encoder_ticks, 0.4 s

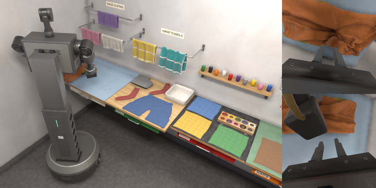R joints 23 -5 -21 94 -60 -92 7, 551 -43 937, 45 7 -89, 87 -28 41, 34. L joints 29 -4 -13 77 -48 -90 -60, 595 97 895, 28 -2 -96, -82 52 -25, 30. Torso joints 879. Base. Camera -1497 -748 2112, 80 3 -60, 5 -100 3
2315,1995,1812,3114,1363,1004,2125,34,2375,1998,1902,2926,1502,1019,1366,30,879,0,0,2048

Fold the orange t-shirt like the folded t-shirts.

2315,1994,1813,3114,1363,1004,2124,34,2363,1985,1937,2915,1554,947,1424,30,879,0,0,2048
